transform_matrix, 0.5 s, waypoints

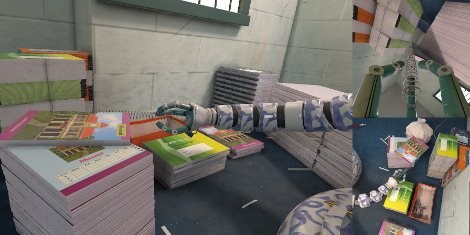R 702 84 241, 45 89 0, -89 45 5, 35, tips 0 -25 147, 22 13 147, -22 12 146. Camera 140 490 480, 73 -61 -33, -61 -78 9
matrix: -0.044 -0.894 0.447 0.702 0.026 0.446 0.895 0.084 -0.999 0.051 0.003 0.241; gripper: 0.035; thumb: 0.000 -0.025 0.147; index: 0.022 0.013 0.147; middle: -0.022 0.012 0.146

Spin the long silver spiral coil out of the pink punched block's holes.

matrix: -0.064 -0.892 0.448 0.702 0.033 0.447 0.894 0.083 -0.997 0.072 0.001 0.243; gripper: 0.024; thumb: 0.000 -0.020 0.147; index: 0.017 0.010 0.147; middle: -0.018 0.010 0.147
